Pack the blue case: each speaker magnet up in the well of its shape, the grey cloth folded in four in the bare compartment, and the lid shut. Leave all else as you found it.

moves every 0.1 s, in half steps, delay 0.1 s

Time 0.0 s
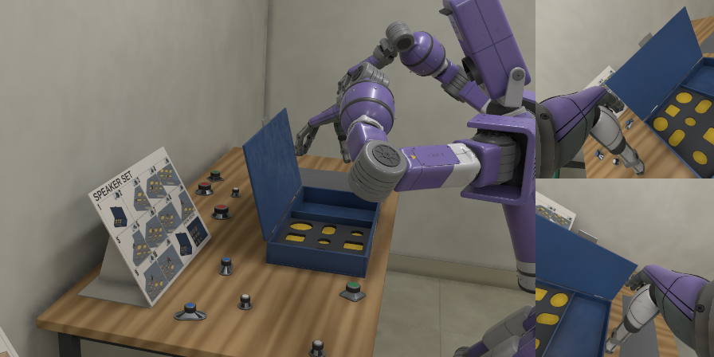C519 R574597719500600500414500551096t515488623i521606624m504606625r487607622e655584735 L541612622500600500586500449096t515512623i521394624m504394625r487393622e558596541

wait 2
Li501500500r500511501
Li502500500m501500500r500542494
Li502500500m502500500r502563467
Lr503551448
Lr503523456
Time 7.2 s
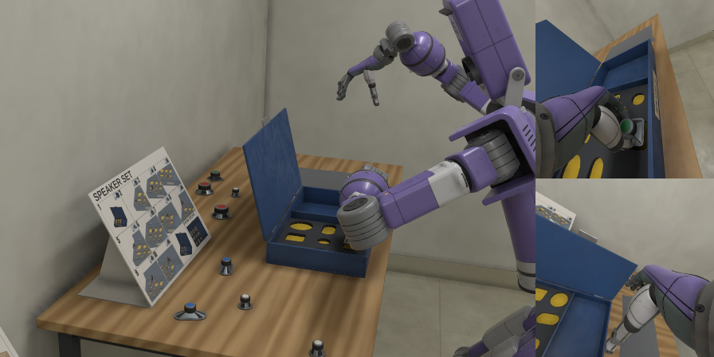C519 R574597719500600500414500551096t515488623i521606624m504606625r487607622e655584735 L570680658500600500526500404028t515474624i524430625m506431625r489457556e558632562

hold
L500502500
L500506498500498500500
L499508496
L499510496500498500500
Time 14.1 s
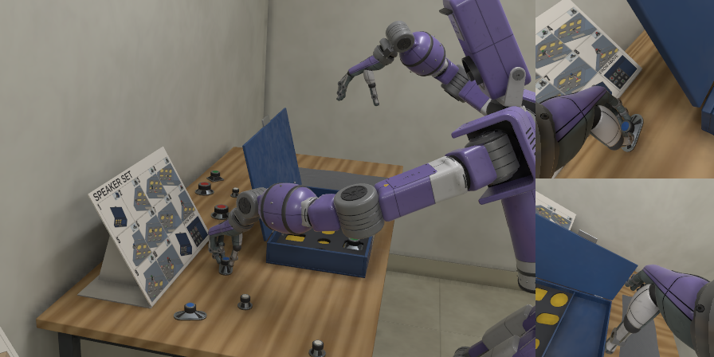C519 R574597719500600500414500551096t515488623i521606624m504606625r487607622e655584735 L482689626500600500576500435019t516470624i524435625m507436625r490460563e555625563

L500496500
L500474500r500500497
L500446500
L506422499
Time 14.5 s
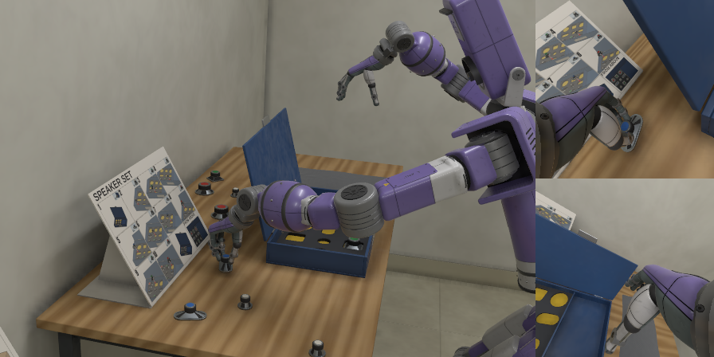C519 R574597719500600500414500551096t515488623i521606624m504606625r487607622e655584735 L482687627500600500576500435019t515470624i523435625m505436625r490460560e555625562

L521416495t501482494r500499498e495460463
L548426487
L576448481
L592470477t500482494r500499499
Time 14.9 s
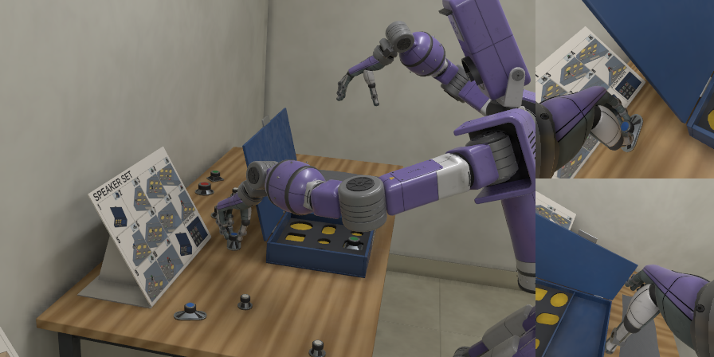C519 R574597719500600500414500551096t515488623i521606624m504606625r487607622e655584735 L487670625499600500576501435019t515470624i523435625m505436625r490459557e555617553

L600486478
L604494491
L604494507r500499499
L596494534500504498500
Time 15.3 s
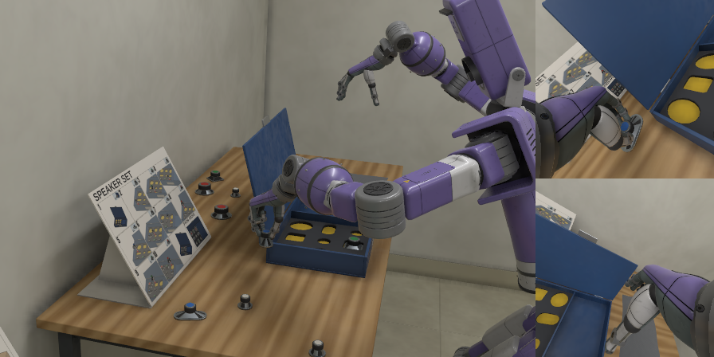C519 R574597719500600500414500551096t515488623i521606624m504606625r487607622e655584735 L510665622499600500576501435019t514470624i523435625m505436625r490458556e561614538

L586496559498508498500e489506521
L570498577498510498500
L560496590500512498500
L555498595500512498500
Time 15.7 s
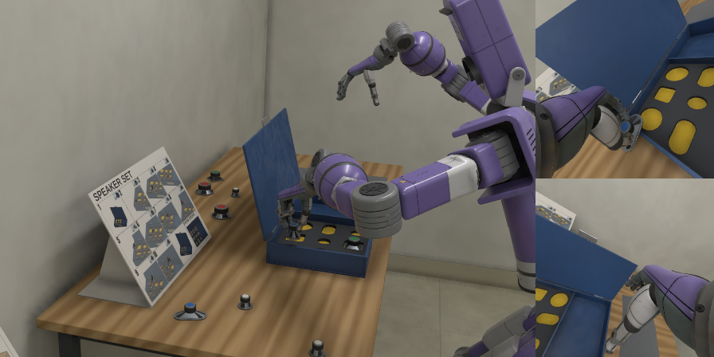C519 R574596719500600500414500551096t515488623i521606624m504606625r487607622e655584735 L526664632499600500573500432019t514470624i523435625m505436625r490457556e560616541

L553496595500510500500
L553496597500510500500e477520586
L549496594500510500500e481512586
L551496594500510500500e486514593
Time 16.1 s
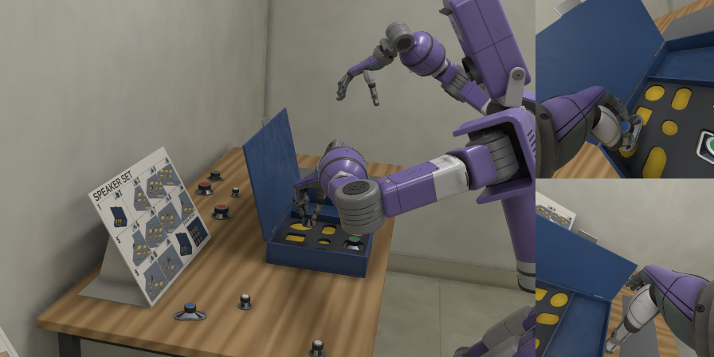C519 R574597719500600500414500551096t515488623i521606624m504606625r487607622e655584735 L539664655500600500567500426019t514470624i523435625m505436625r490457556e555621558

L551496594502510500500e492512594
L553502595502510500500e499510593
L548508590500510500500
L543534579500508500500
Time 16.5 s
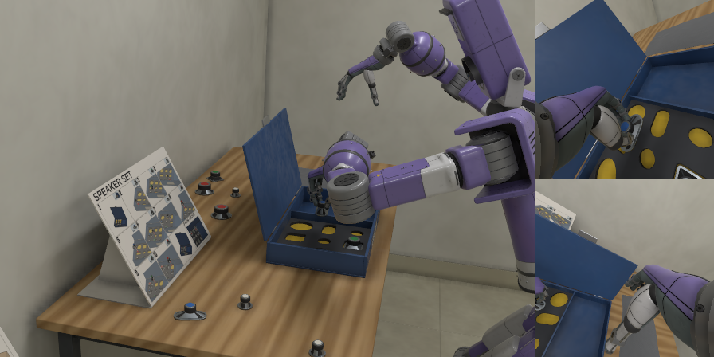C519 R574596719500600500414500551096t515488623i521606624m504606625r487607622e655584735 L550664675500600500562500421019t514470624i523435625m505436625r490457556e553623578

L533558561502506500500
L519566533
L508560511
L500542500
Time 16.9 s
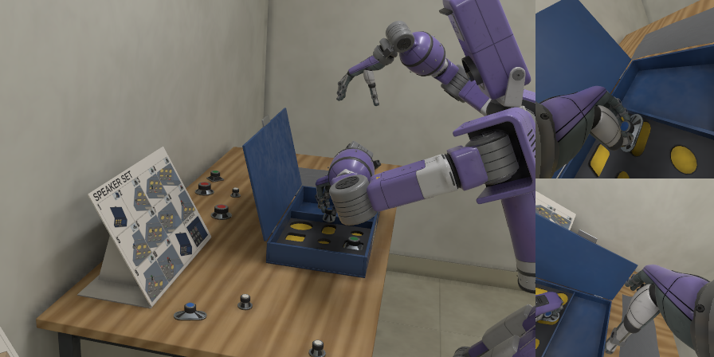C519 R574597719500600500414500551096t515488623i521606624m504606625r487607622e655584735 L556675686500600500559500419019t514470624i523435625m505436625r490457556e556630591

L500524500500500500500
L500510500
L500504500
hold
